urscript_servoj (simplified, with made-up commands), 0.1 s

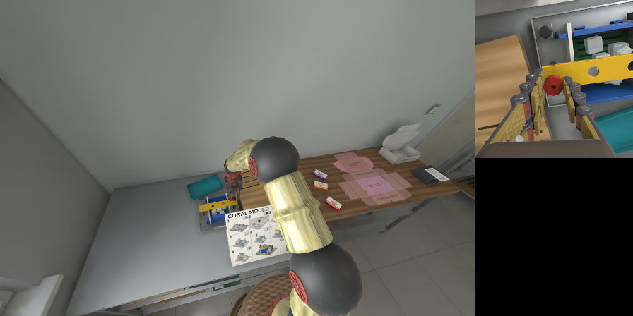R joints -15 21 34 87 0 38 -166, 592 147 994, 0 0 -100, -1 100 0, 25. Torso joints 338. Base. Camera 61 185 1834, 71 -8 -70, -10 -99 0
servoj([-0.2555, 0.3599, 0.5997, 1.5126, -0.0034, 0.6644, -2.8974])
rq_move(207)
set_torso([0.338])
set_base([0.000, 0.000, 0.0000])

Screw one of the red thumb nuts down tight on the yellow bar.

servoj([-0.2554, 0.3645, 0.6006, 1.5099, -0.0038, 0.6619, -2.8973])
rq_move(224)
set_base([0.000, 0.000, 0.0002])
